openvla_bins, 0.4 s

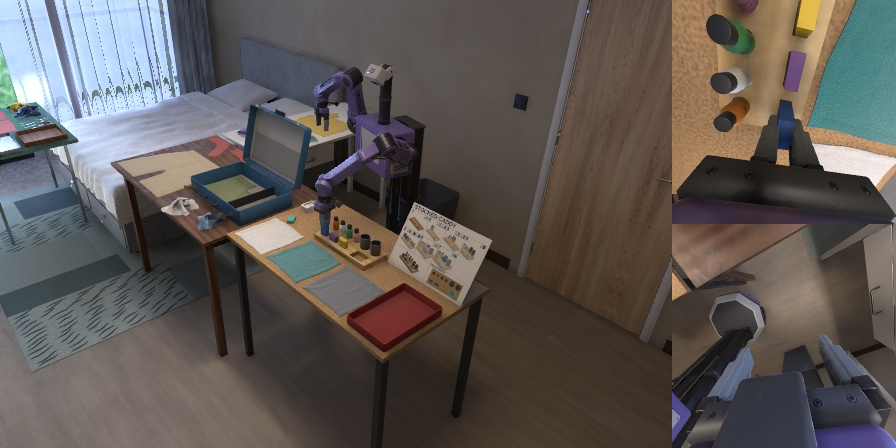R -81 -584 3130, -1 86 51, -44 -46 77, 94. L -53 -6 2533, -1 86 51, -76 33 -56, 19. Base. Camera 2207, 1 -86 -51

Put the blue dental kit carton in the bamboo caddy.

128 128 128 128 128 128 255 128 131 130 126 131 127 48 128 128 128
